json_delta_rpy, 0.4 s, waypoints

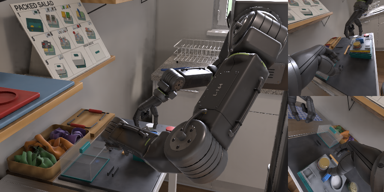R 398 -80 140, -3 21 -98, 97 26 2, 47, tips 12 8 105, 20 68 106, 5 68 106, -8 34 49, -18 34 44. L 425 116 147, -14 -36 -92, -62 76 -20, 20, tips 12 -23 105, 20 -55 105, 5 -56 105, -8 -34 55, -18 -33 49. Base. Camera 160 960 684, 22 -90 -37, -97 -23 1

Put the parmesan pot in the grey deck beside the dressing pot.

{"right": {"position": {"x": 20.8, "y": -79.1, "z": -27.0}, "rotation": {"roll": -15.9, "pitch": -6.2, "yaw": 21.1}, "grip": 0.59, "thumb": {"thumb_x": 1.0, "thumb_y": 1.3, "thumb_z": 0.0}, "index": {"index_x": 0.0, "index_y": 0.9, "index_z": 0.0}, "middle": {"middle_x": 0.0, "middle_y": 1.7, "middle_z": -0.5}, "ring": {"ring_x": 0.0, "ring_y": -0.1, "ring_z": 6.1}, "little": {"little_x": 0.6, "little_y": -0.8, "little_z": 6.3}}, "left": {"position": {"x": 0.0, "y": -0.5, "z": 0.1}, "thumb": {"thumb_x": 0.1, "thumb_y": 0.2, "thumb_z": 0.0}, "index": {"index_x": 0.0, "index_y": 0.7, "index_z": 0.0}, "middle": {"middle_x": 0.0, "middle_y": -0.1, "middle_z": 0.0}, "ring": {"ring_x": 0.0, "ring_y": 0.0, "ring_z": 0.1}, "little": {"little_x": 0.0, "little_y": -0.2, "little_z": -0.3}}}
